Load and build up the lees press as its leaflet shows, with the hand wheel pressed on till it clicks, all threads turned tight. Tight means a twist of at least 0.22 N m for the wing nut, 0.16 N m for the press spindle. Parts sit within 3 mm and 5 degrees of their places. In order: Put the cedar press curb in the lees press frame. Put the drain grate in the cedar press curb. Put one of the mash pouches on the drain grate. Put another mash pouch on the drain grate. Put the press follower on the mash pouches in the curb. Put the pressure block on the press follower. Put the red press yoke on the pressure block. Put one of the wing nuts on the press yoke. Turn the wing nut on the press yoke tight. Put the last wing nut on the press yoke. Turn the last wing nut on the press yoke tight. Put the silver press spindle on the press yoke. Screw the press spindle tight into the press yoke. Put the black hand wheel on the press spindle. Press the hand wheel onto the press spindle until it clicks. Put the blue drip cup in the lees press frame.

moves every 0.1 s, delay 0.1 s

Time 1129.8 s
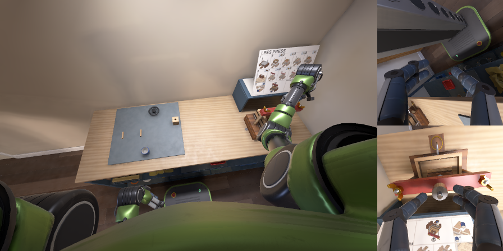C561 R653654376500600500401500485050t500466646i512533647m488533646e590629306 L458705243551582476434556550044t500531646i512470647m488470647e452628164 E491560

R437468493500482499500
R424485491500478500500
R417500491500476500500
R416508491499475500500
R416513491499475500500
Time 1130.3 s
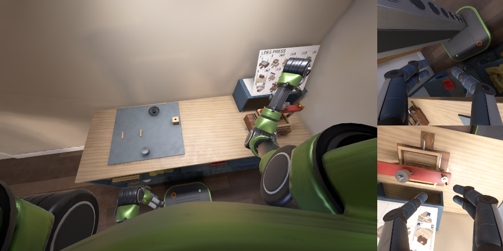C561 R624645374501600501410501457050t500466646i512533647m488533646e579637303 L458705243551582476434556550044t500531646i512470647m488470647e452628164 E491560

R416515491499475501500
R416516491500475501500
R416516491500475501500
R416517491500475501500
R416517491499474501500
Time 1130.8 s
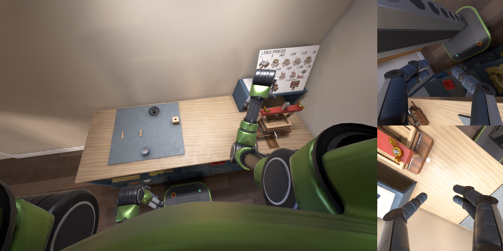C561 R587652370501600501433502426050t500466646i512533647m488533646e562648291 L459705243551582476434556550044t500531646i512470647m488470647e452628164 E491560

R417517491499475501500
R417517491499475501500
R417517491500475501500
R418516492500475501500
R419516492500476501500
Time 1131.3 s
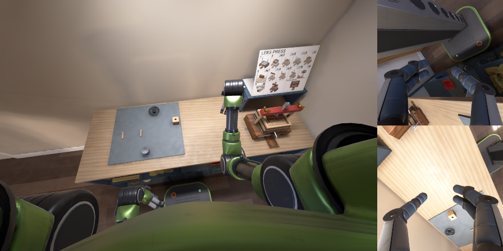C561 R551659366501600501466501406050t500466646i512533647m488533646e551653281 L459705243551582476434556550044t500531646i512470647m488470647e452628164 E491560

R424516492500477501500
R437513493500481501500
R454509495500486501500
R474505497500492501500
hold
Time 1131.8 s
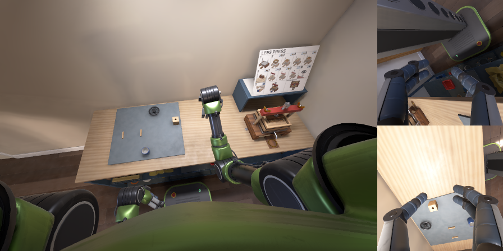C561 R523665364501600500494500400050t500466646i512533647m488533646e544654276 L459705243552582476434556550044t500531646i512470647m488470647e452628164 E491560

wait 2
R501500499
hold
R501500499
R502501500
hold
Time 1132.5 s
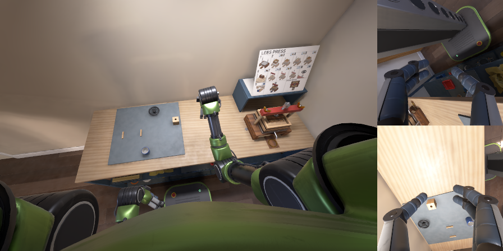C561 R521665363500600501496501400050t500466646i512533647m488533646e544654276 L459705243552582476434556550044t500531646i512470647m488470647e452628164 E491560

hold
hold
hold
B500504500
B500511500
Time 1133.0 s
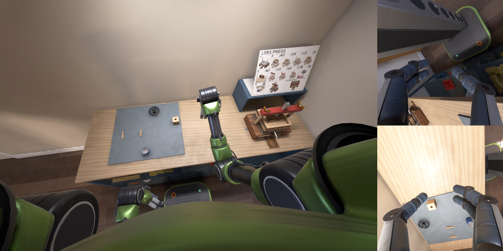C561 R521665364500600501496501400050t500466646i512533647m488533646e544654276 L459705243552582476434556550044t500531646i512470647m488470647e452628164 E491560

B500521500
B500530499
R495498498500500499500 B501539499
B501546500
B501552500
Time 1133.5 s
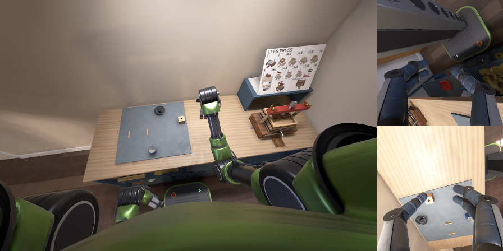C561 R521665364500600501496501400050t500466646i512533647m488533646e545654276 L458705243551582476434556550044t500531646i512470647m488470647e454628165 E491560

B500556499
B500560499
B501563499
B501564499
B501563499
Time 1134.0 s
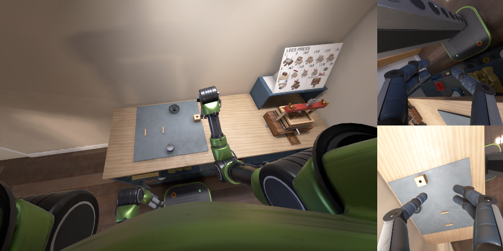C561 R521665364500600501496501400050t500466646i512533647m488533646e547654277 L458705243551582476434556550044t500531646i512470647m488470647e455628165 E491560

R499500500 B501561500
B501558500
B500553499
B500547499
B501540500
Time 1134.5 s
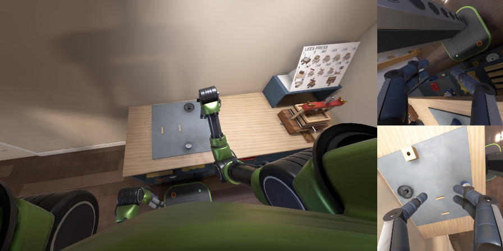C561 R522665364501600500496500400050t500466646i512533647m488533646e547654276 L459705243552582476434556550044t500531646i512470647m488470647e456628164 E492560

B501532500
B500523500
B500514500
hold
hold
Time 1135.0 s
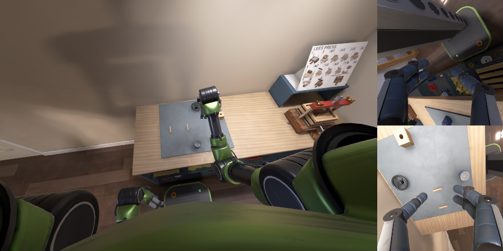C561 R522665364501600500496501400050t500466646i512533647m488533646e546654276 L460705243552582476434556550044t500531646i512470647m488470647e453628164 E492560

hold
hold
hold
hold
R499500499
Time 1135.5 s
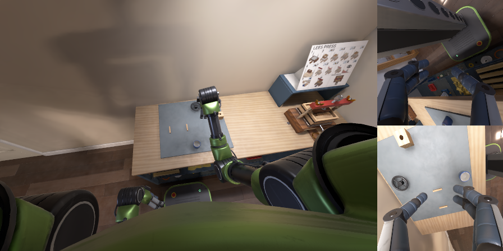C561 R521665364500600500496500400050t500466646i512533647m488533646e543654276 L459705243552582476434556550044t500531646i512470647m488470647e452628164 E491560

R500503499e500504500 L500503499e500504500
R501509499e500510500 L501509499e500510500
R501517499e500517500 L501517499e500517500
R501523499e500522499 L501524500e500522500
R500529499e501525497 L500530500e500526501
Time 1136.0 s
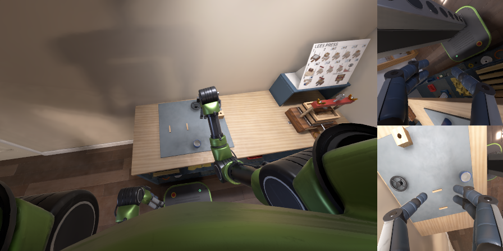C561 R521666364500600500496500400050t500466646i512533647m488533646e544653276 L459705243552582476434556550044t500531646i512470647m488470647e452627164 E491560

R500530500e501526498 L500530500e500526501
R500528500e500526499 L500528499e500526500
R501525500e500526500 L500525499e500525500
R501524499e500526500 L500525499e500525500
R500524499e500525500 L500525499e500525500
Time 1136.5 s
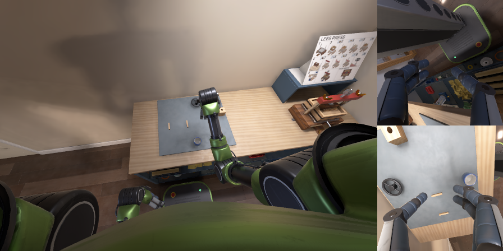C561 R521667364500600500496500400050t500466646i512533647m488533646e544653275 L459706243552582476434556550044t500531646i512470647m488470647e452627164 E491560

R500525499e500525500 L500525499e500525500
R500525499e500525500 L500525500e500525500
R500524499e500525500 L500524500e500525500
R500523499e500525501 L500523500e500525500
R500524499e500525501 L500524499e500525499
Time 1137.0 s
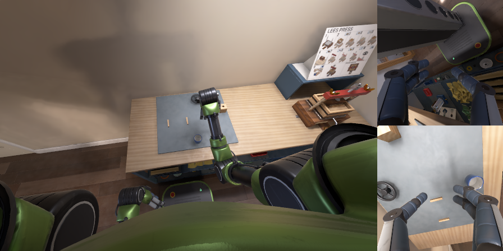C561 R521667364500600500496500400050t500466646i512533647m488533646e544654275 L459706243552582476434556550044t500531646i512470647m488470647e452628165 E491560

R500525500e500526500 L500525499e500525500
R501525500e500525500 L501525499e500525500
R501521500e500524502 L501521499e500524499
R500515499e499521503 L500515499e500521499
R500507499 L500508500
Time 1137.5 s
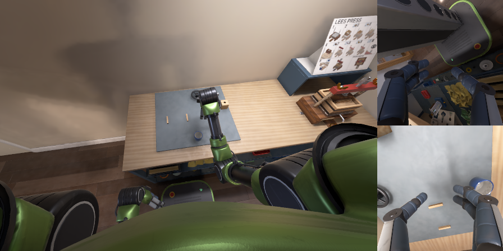C561 R522667364500600500496500400050t500466646i512533647m488533646e544653275 L459706243552582476434556550044t500531646i512470647m488470647e452627164 E491560

L500503500
hold
hold
hold
R499502512t500492500i500508500m500509500
R497503527t500483500i500516500m500517500
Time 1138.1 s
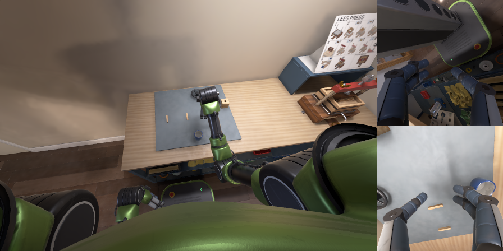C561 R521665364500600500496500400051t500466646i512533647m488533646e544654276 L459705243552582476434556550044t500531646i512470647m488470647e452628164 E491560

R496505546t500477500i500523500m500524500
R494506559t500474500i500526500m500525500
R493507567t500482499m500518499
R493507570m500510499
R493508571m500504500
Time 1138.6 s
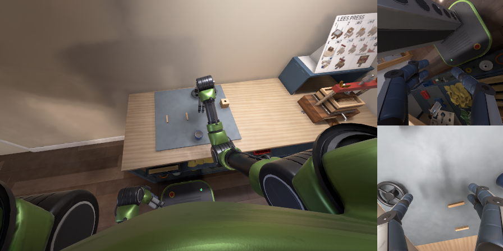C561 R519668387501600499496499400112t500435646i512564647m488564647e540648291 L459705243552582476434556550044t500531646i512470647m488470647e452628164 E491560

R493508570501499501500
R494508567
R495507562
R495505549
R496503535
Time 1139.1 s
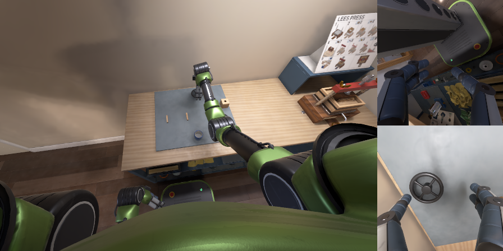C561 R516672417500600499497499400116t500433645i512566647m488566647e536630315 L459705242552582476434556550044t500531646i512470647m488470647e452628164 E491560

R498501518
hold
R500499501
hold
hold
